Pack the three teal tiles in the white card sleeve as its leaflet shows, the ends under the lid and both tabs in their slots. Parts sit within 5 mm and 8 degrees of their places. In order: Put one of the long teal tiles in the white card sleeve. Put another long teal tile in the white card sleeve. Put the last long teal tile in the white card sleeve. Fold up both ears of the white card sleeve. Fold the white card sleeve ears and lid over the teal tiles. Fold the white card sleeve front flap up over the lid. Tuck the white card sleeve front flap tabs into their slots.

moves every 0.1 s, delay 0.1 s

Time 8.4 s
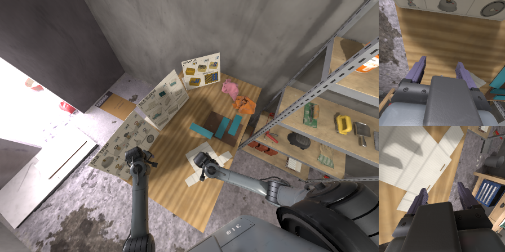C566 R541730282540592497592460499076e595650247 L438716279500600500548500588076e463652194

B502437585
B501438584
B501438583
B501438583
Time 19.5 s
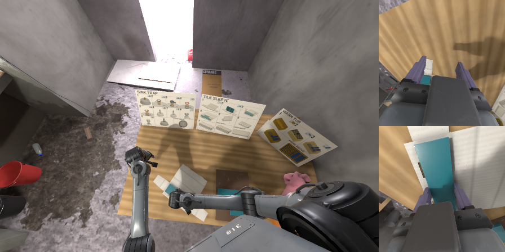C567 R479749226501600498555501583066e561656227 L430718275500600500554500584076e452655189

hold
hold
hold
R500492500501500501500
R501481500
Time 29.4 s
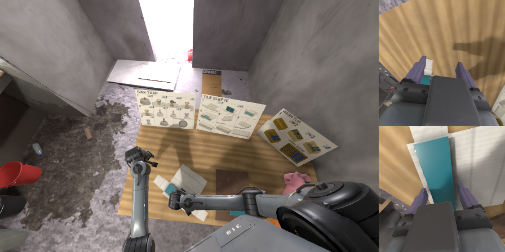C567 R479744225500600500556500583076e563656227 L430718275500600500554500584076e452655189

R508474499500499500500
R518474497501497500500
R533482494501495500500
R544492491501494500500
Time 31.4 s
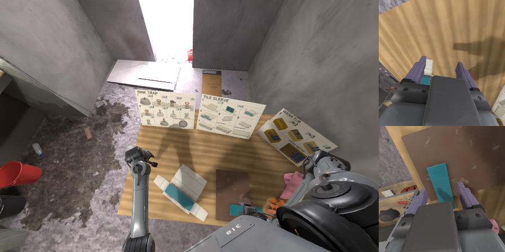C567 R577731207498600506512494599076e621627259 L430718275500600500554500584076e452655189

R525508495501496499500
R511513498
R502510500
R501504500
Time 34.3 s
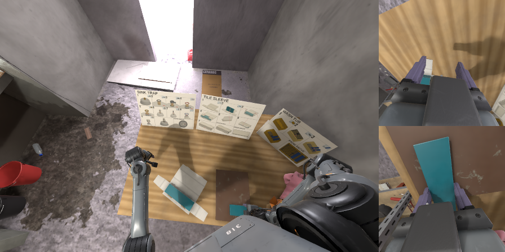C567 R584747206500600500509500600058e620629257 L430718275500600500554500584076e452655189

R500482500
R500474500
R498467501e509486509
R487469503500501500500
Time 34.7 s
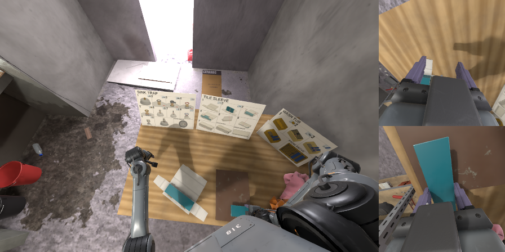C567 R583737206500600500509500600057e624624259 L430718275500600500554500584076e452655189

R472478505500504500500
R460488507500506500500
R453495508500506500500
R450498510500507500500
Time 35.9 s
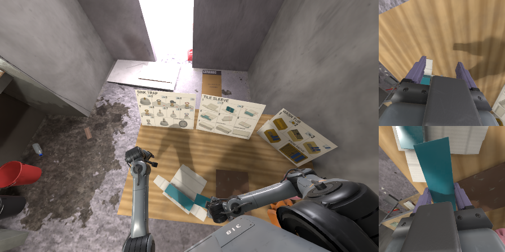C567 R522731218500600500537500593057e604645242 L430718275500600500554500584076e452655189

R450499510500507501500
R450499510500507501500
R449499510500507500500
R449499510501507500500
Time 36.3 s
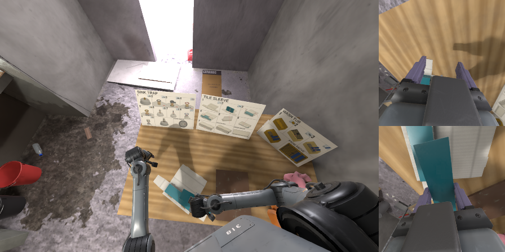C567 R497731222500600500548500588057e587653233 L430718275500600500554500584076e452655189

R451499510501507500500
R458502509500506500500
R468508506500504501500
R480513503500503501500
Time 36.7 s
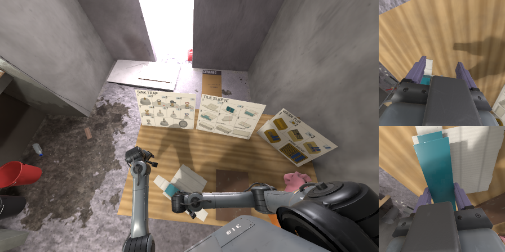C567 R480733225500600500555500583057e569656231 L430718275500600500554500584076e452655189

R492515502
R499512501
R501506500
R500502500
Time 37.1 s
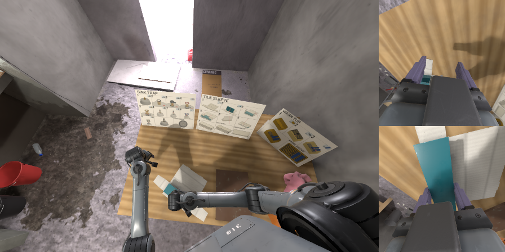C567 R479738226500600500556500583057e566656231 L430718275500600500554500584076e452655189

hold
hold
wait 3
R500505500
R500511500
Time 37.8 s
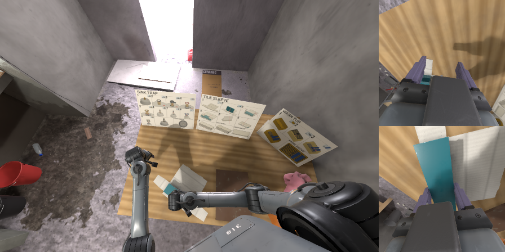C567 R479738226500600500556500583057e565656231 L430718275500600500554500584076e452655189

R500512500
R500510500
R500506500
R500504500
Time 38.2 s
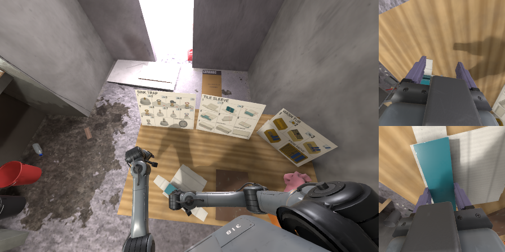C567 R479744226500600500556500583057e564656231 L430718275500600500554500584076e452655189

hold
R500500500
hold
hold
R500500500500500500522 L503507492500500500504
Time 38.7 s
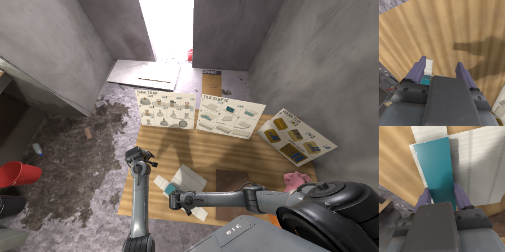C567 R479744226500600500556500583057e564656231 L430718275500600500554500584076e452655189

R500498500 L507516482
R501490499 L511524472500501500500
R503483498 L513529468
R511484492 L514531467500501500500
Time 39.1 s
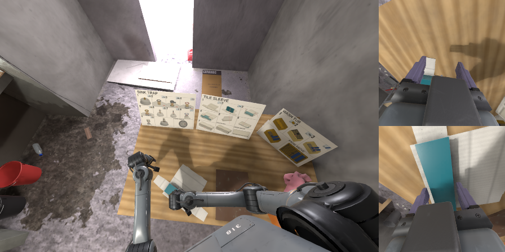C567 R479741226499600500556500583080e566656231 L434726266500600500554500584080e457656179

R521489485 L513529468500501500500
R529495481 L510522475500501500500
R534500477 L507515483
R535502476 L503508491
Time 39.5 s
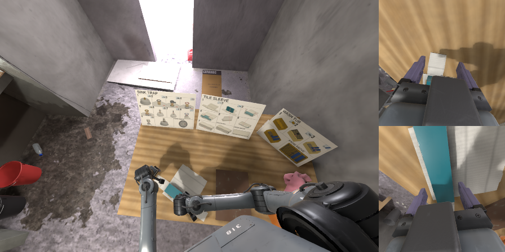C567 R490737219500600500556500583079e577655232 L439737254500600500556500583080e462656171

R536502476e525495511
R536502475 L500500500
R535502477 L500500501
R534501477
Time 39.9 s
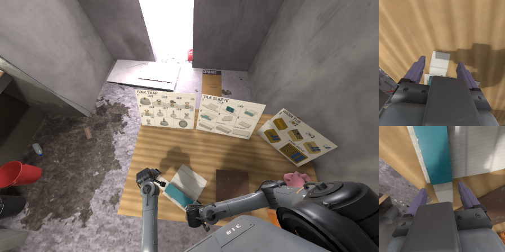C567 R508738207499600500556500583079e587652237 L439739253500600500556500583080e463656170

R531501479
R523501484 L500500500
R516501489
R508501494
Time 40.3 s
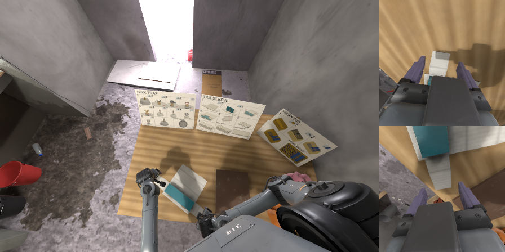C567 R518739200499600500556500583079e592651241 L440739252500600500556500583080e463656170

R503501497
hold
hold
hold
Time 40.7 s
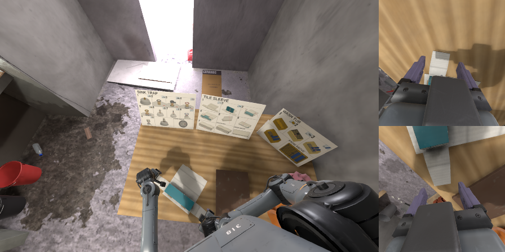C567 R519739199500600500556500583079e592651241 L439739252500600500556500583080e463656170

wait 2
R500508500500500500497 L499508500500500500497
R501517500500500500496 L499517499500500500496
R501520500 L499520499
R500519500 L499519500
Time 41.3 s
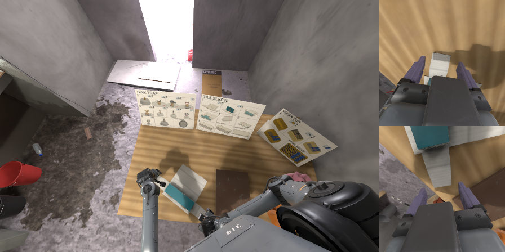C567 R519744199500600500556500583079e591651238 L439744252500600500556500583080e463656173

R500516500 L500516500
R501513500500500500497 L500513500500499500497
R500508499 L499508500
R500504500500500500497 L499504500500500500497
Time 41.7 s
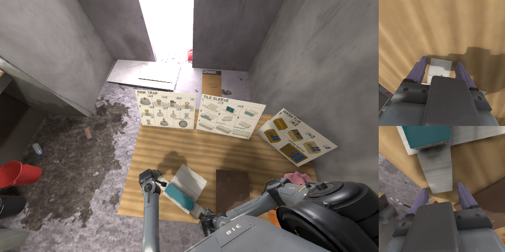C567 R520751199500600500556500583073e589652236 L439750252500600500555500584073e464656176

hold
R500501500500500500497 L501501500500500500497
R500501500
R500501500500500500497 L500501500500500500497
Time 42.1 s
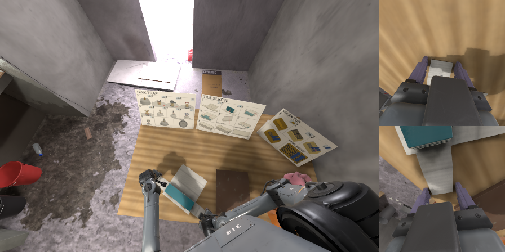C567 R519751199500600500556500583066e589652236 L439751252500600500555500583067e464656176

hold
R500500500500500500497 L500500500500500500497
hold
R500500500500500500497 L500500500500500500497
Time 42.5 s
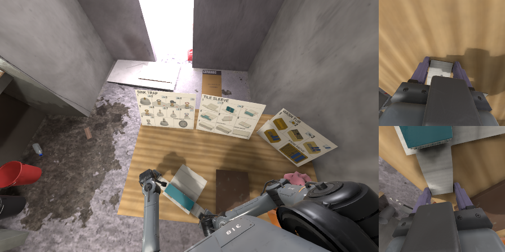C567 R520751199500600500556500583060e589652236 L439751252500600500555500583061e464656176

hold
R500500500500500500497 L500500500500500500497
hold
R500500501500500500494 L500500500500500500494
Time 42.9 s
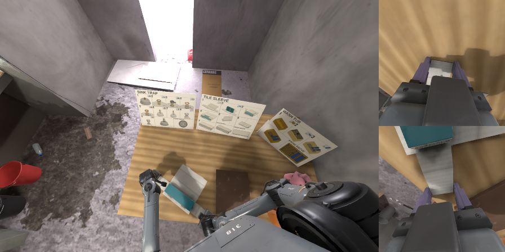C567 R520751199500600500556500583057e589652236 L439751252500600500555500584057e464656176

L500499500
R500498501 L500498500
R500496501 L501495500
R499493501 L501492499
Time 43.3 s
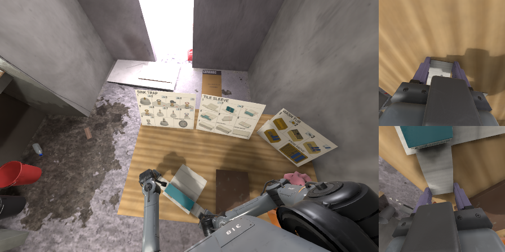C567 R520750199500600500556500583056e589652236 L439750252500600500555500584056e464656175

R498487502 L502488498
R496483503 L504484497
R493481505 L507482496
R491481506 L509481494
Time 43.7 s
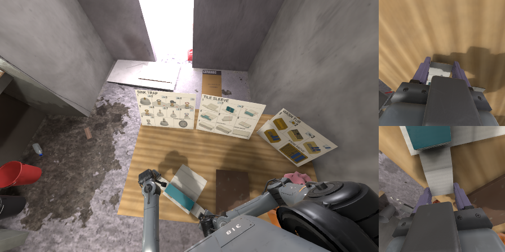C567 R518744200501600500556500583056e591651238 L440743251500600500555500584056e464656171

R488482508 L512483493
R486484509 L513485491
R484487510 L515487490
R484489511 L516490489
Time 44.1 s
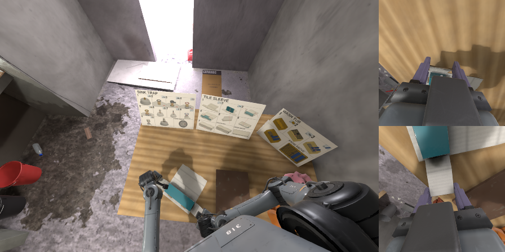C567 R514737202501600500556500583056e591651238 L444737248499600500555500584056e463655164

R485493510 L515493490
R488496508 L513497492
R493499505 L508500495
hold
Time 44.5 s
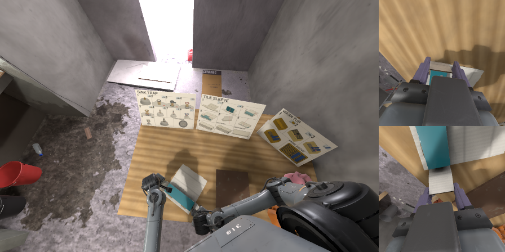C567 R509733206500600500556500583056e589652238 L450733245500600500555500584056e463655160

hold
R501500500500500500500 L500500500500500500500
hold
hold
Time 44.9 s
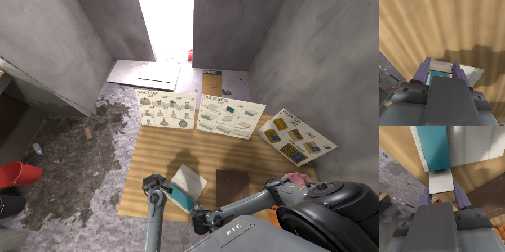C567 R509733206500600500555500583056e589652238 L450733245500600500555500584056e462655160

hold
hold
R500500500
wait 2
R500500500500500500538 L500500500500500500538
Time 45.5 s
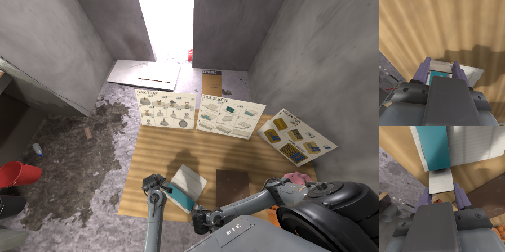C567 R509733206500600500555500583056e589652238 L450733245500600500555500584056e462655160

hold
hold
hold
hold
hold
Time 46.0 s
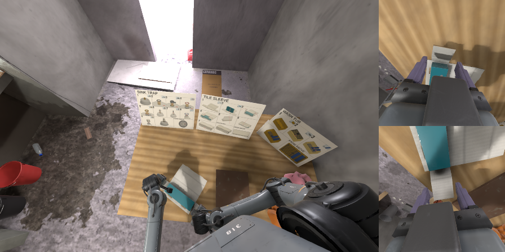C567 R509733206500600500555500583080e589652238 L450733245500600500555500584086e462655160

hold
hold
hold
R505500500 L501501500500505500500
R512501500 L502502499500513499500
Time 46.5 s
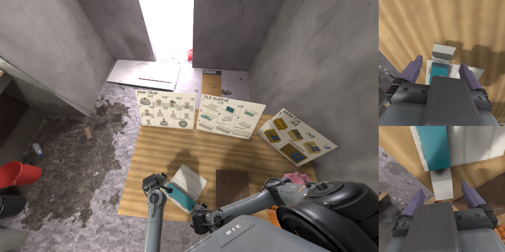C567 R509733206500600500555500583094e590652238 L450733245500600500556500583094e462655160

R520501500 L502502499500527499500
R525500501 L501501500500541500500
R527500502 L499500500500549501500
R527501503 L499499500500552500500
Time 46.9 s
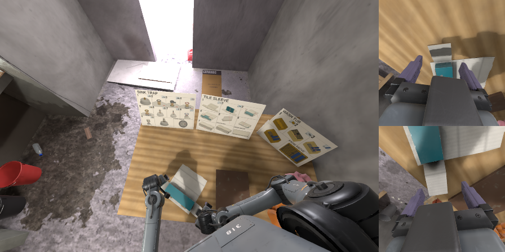C567 R518733206500600500555500583094e597648242 L450734245500600500588500547094e458654158

R526502505 L500500500500552499500
R526503507 L500500501500551500500
R523503508 L499500500500546500500
R519503507 L500500500500536500500
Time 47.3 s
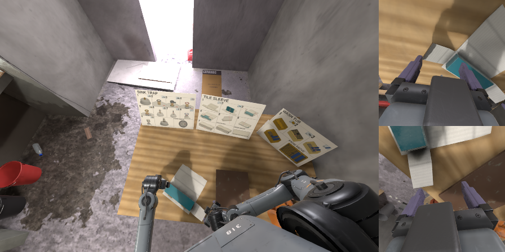C567 R531735209500600500555500583094e605644245 L450734245500600500593500463094e452654158

R512505504 L497503501500522499500
R505508501 L490508504500509499500
R500511500 L490512504
R498513501 L496515501
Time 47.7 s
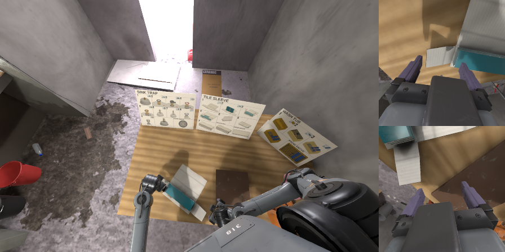C567 R534737211500600500555500583094e607643245 L447736246500600500583500444094e450655160

R496510502 L503512498501499500500
R493505505 L507506495503500499500
R490499507 L510499493505500497500
R488494508 L510493492506500495500
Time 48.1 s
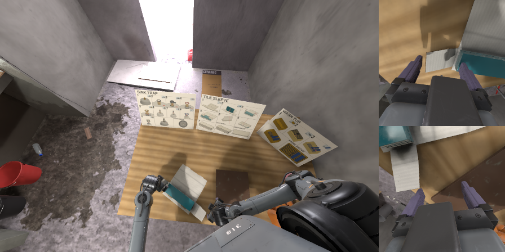C567 R531740213500600500555500583094e605644243 L450740244502600504583500445094e450654157

R487490509 L513489491508500494500
R484488512 L515486490510500493500
R483487512 L517484488511500492500
R482487512 L517483487511500492500
